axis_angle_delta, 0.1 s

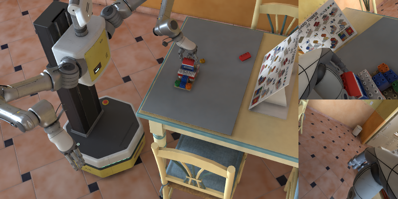R 369 -622 284, 0 0 -100, 90 -43 0, 104, tips 9 -10 133, 25 112 135, 7 113 135, -11 113 131. L 566 192 122, 2 0 -100, -100 -5 -2, 37, tips 13 -14 134, 16 -86 135, 7 -48 68, -11 -47 60. Base. Camera 1070 -1174 1608, -31 55 -78, 91 41 -7

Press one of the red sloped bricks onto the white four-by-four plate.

right position: 0.1 0.0 0.0; rotation: -0.53 0.85 -0.01 0.1
left position: 0.0 0.0 -0.9; rotation: -0.01 0.99 0.14 0.3; gripper: 2.3; thumb: 0.3 -3.9 -0.9; index: 0.4 3.8 -1.0; middle: 0.0 0.0 0.0; ring: 0.0 0.1 0.0
base: 0.0 0.0 0.0
